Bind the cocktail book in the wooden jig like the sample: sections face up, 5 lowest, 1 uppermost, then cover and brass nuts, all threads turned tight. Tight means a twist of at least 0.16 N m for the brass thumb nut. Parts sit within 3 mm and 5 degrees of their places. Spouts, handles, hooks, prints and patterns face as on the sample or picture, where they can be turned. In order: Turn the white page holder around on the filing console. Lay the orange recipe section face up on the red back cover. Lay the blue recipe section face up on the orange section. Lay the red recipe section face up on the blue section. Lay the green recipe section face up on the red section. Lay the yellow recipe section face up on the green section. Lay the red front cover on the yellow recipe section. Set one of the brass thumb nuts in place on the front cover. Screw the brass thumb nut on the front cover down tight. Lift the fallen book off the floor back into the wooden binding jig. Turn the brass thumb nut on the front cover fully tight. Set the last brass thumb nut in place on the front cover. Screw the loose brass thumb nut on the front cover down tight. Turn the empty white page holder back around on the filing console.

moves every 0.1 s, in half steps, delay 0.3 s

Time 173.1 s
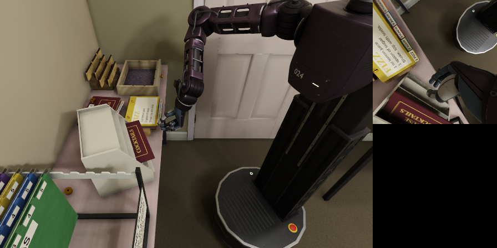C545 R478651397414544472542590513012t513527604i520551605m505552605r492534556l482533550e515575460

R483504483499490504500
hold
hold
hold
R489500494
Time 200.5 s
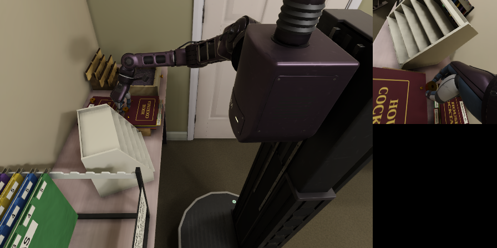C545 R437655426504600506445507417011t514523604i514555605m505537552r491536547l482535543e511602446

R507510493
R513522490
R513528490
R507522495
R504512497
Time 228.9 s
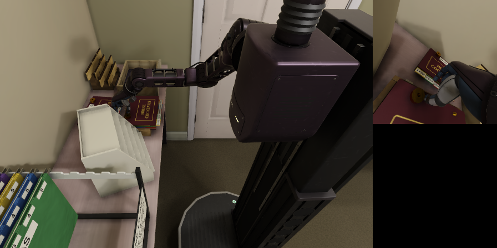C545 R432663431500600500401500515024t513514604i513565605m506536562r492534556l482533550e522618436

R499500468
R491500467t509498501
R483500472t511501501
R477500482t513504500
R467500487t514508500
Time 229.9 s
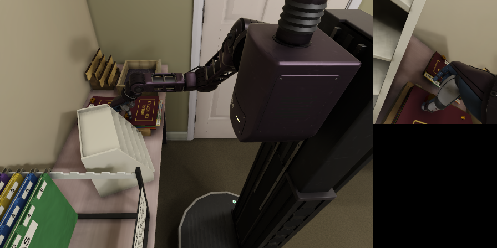C545 R431663423501600500401501515038t513500604i513565605m506536562r492534556l482533550e519620432

R546498519t492495501
R541498491
R528500475
R518500475
R512500474
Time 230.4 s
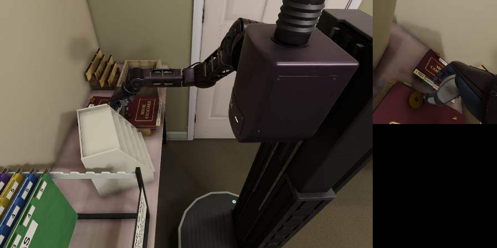C545 R430663431500600500401500515023t515515604i513565605m506536562r492534556l482533550e520618436

R507500468t504495500
R500500465
R494500464t510491501
R487500470t515491502
R486502474t519491502
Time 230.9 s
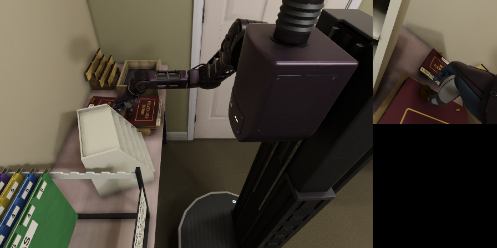C545 R435663427500600500401500515019t505519603i513565605m506536562r492534556l482533550e524619435

R499504472t522493502
R517506469t526496502
R532508483t529498502
R537508504t531499501e538494520
R527504518t516503500
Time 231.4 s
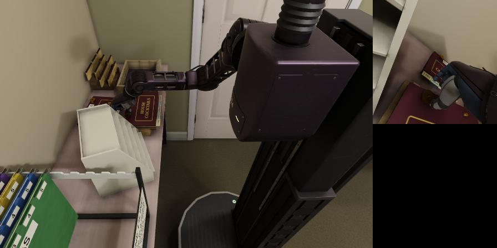C545 R433662424500600501401500515027t498511602i513565605m506536562r492534556l482533550e521620433

Rt493504500
Rt487504501
Rt489503500
Rt494501500
hold
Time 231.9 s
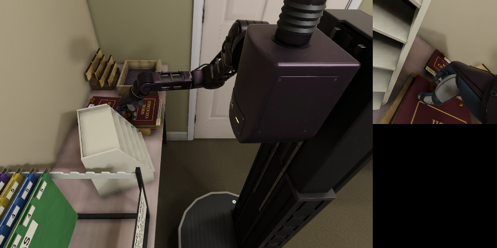C545 R439663424500600500401500515027t525511604i513565605m506536562r492534556l482533550e528619436

hold
R500500500
hold
hold
R500498500
hold
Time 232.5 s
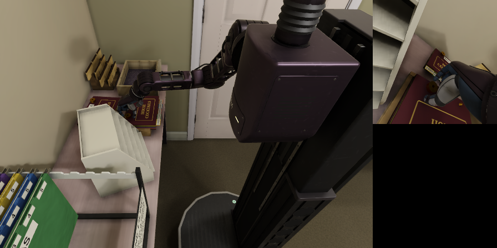C545 R439663425500600500401500515025t513513605i513565605m506536562r492534556l482533550e528619436

hold
R491500522
R480500540
R473498533
R474500504
R487498482
R500498476
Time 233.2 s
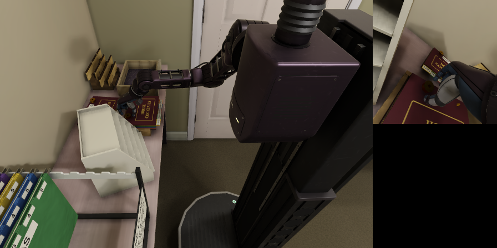C545 R437663429500600500401500515025t513513605i513565605m506536562r492534556l482533550e526618438

R508498474
R505500471t504501500
R497500470t507501500
R489498469t510500501
R483498472t514501501
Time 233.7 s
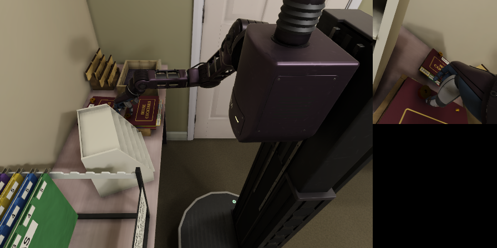C545 R434663428500600500401500515025t507513604i513565605m506536562r492534556l482533550e524619436

R480498477t518503501
R467498481t522506501
R455498485t525510501
R456498505t529516501
R464498526t532523501
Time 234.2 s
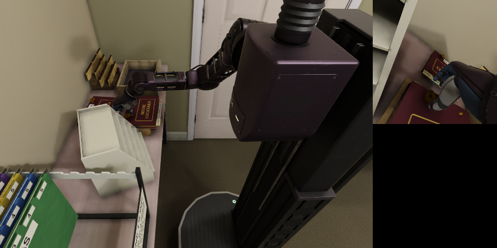C545 R433663425501600501401501515032t499507603i513565605m506536562r492534556l482533550e522620434

R488498536t531529499
R511498531t526535497
R529500505t520534494
R536500484t510519494
R531498477t494496502
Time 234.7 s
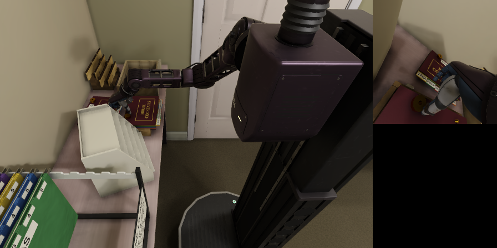C545 R428663430501600500401501514040t511498604i513565605m506536562r492534556l482533550e517618434

R520500476t491485505
R512502476t489479506
R506504475t490479504
R500506474t487479503
R494506475t489480501
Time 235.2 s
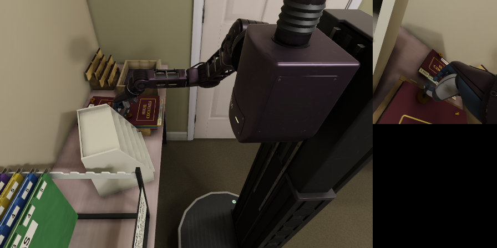C545 R434662428500600500401500515009t525529601i513565605m506536562r492534556l482533550e523618436

R489504482t492484500
R484502488t496490499
R471500495t499494499
R462498500t502501500
R463498522t505508501
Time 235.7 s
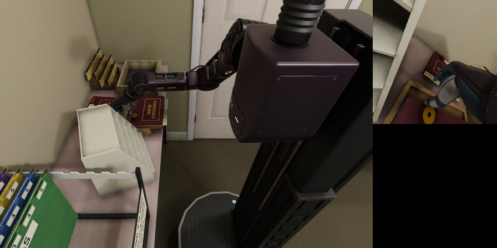C545 R433663423500600500401500515030t508508605i513565605m506536562r492534556l482533550e522620434

R479498544t505510501
R509498553
R535498541t502504500
R545498513
R538498486
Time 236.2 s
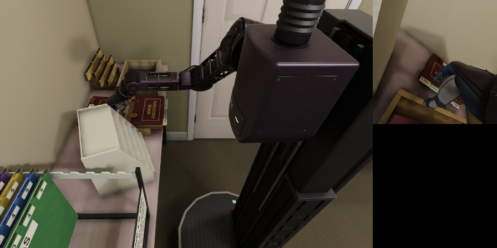C545 R426663426501600500401501515029t511509605i513565605m506536562r492534556l482533550e516619432

R526500473
R518500475
R510500476
R504498473
R497500472
